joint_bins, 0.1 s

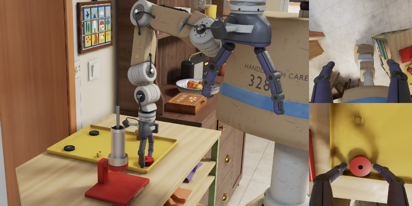R joints 32 105 -103 125 -20 -20 -114, 54 -505 22, 0 0 -100, -89 -45 0, 65, tips 0 -42 146, 0 40 146. L joints 150 -12 -141 71 -40 74 -89, 404 68 433, 0 0 -100, 0 -100 0, 126, tips 0 75 146, 0 -74 147. Torso joints 638. Base. Camera 1030 451 633, -70 -66 -28, -69 72 2

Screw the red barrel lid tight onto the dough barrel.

128 127 128 128 129 128 128 116 128 130 128 128 127 128 128 128 128 128 128 128 128 255 128 128 128 128 128 128 128 128 128 128
